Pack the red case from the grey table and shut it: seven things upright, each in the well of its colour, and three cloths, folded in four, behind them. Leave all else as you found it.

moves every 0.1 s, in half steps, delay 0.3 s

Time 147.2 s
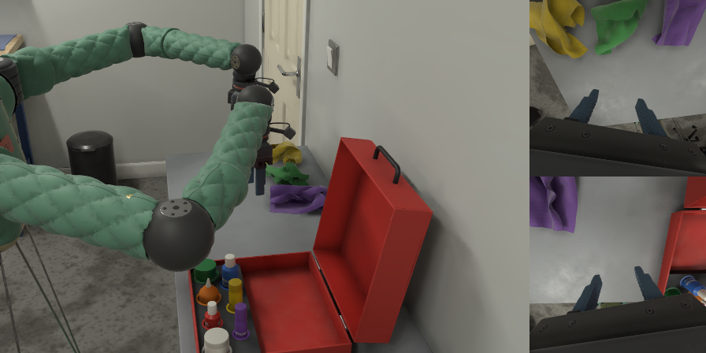C526 R498672580498600499539500408058e466628459 L488669661494600502477500403066e395619743

R512498530498498504500 L519500480502496500500
R506498519 L510500487
hold
L500498496
R498498498
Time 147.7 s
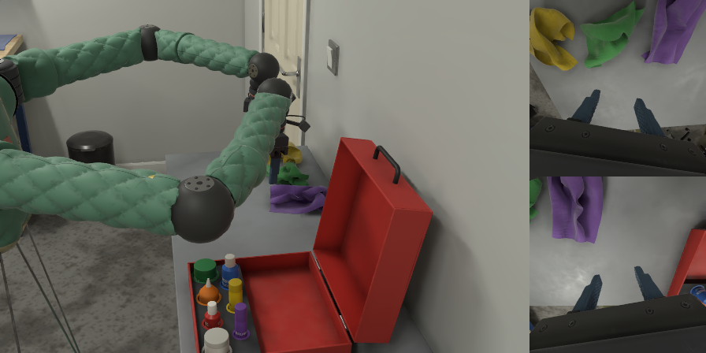C526 R505673595492600496542500409058e472627477 L497672654491600502482500402061e405619735

hold
hold
R498498500500502500500 L498496498498502500500
R500498500500508500500 L496496498498504498500
R500500502500514500500 L494496499497508494500
R500504502500520498497 L494498499495512491500
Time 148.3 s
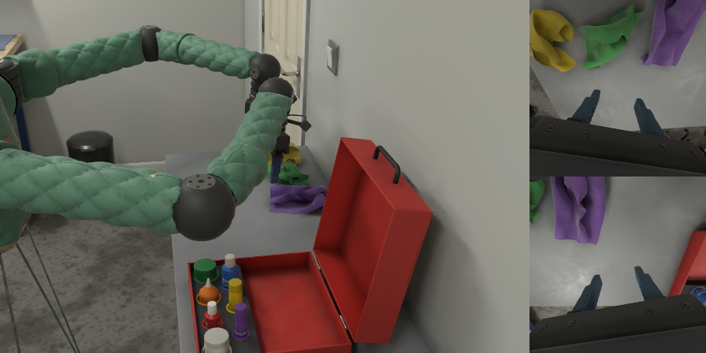C526 R505673596492600496542500409058e472628478 L498673654492600502482500402061e406619735

R500508504500528498500 L492498499492516487500
R501508506500534498500 L492498497490518485500
R503510508500536498500 L490498497488520484500
R503510506500536496500 L490498497488520484500
R503512506498538496496 L490498497488522484500
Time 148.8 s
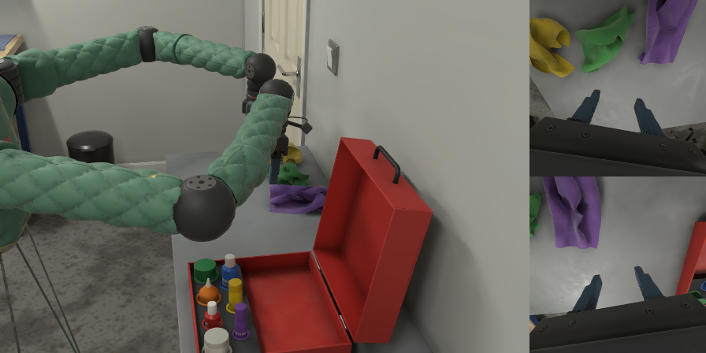C526 R506674597492600497528499404058e472628478 L497673654498600498474497404061e402621738

R503510506498538498500 L490498497490522483500
R503510508500538498496 L490498497490522483500
R503510506500538498500 L490498497488520484500
R503510504500538498497 L489498495488520484500e476518513
R503512506500538498500 L488498497488520484500e474512515
